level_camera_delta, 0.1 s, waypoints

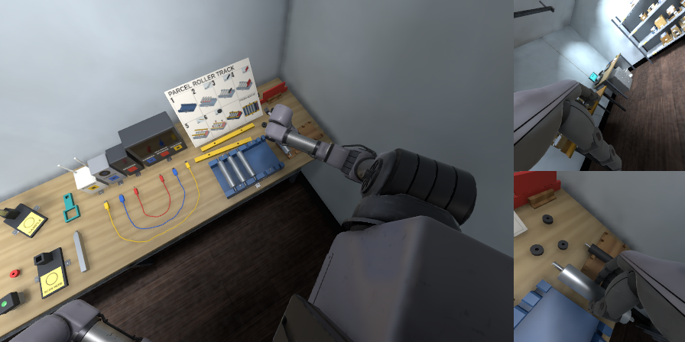R 113 813 491, -26 95 -17, 79 32 52, 26, tips 15 26 124, 22 67 125, 5 67 125, -12 42 56, -28 40 51. L -486 627 -348, 4 89 -45, 36 41 84, 96, tips 15 12 123, 26 -105 124, 5 -106 125, -16 -106 122, -40 -102 103. Base. Head -60 68. Camera 924, 0 93 37, 100 0 0

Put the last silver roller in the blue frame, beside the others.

R416504451498504502486t502520494i499491498m500490496r500500500l500500500 L500500501501500500500t500500500 B500500500 E502500
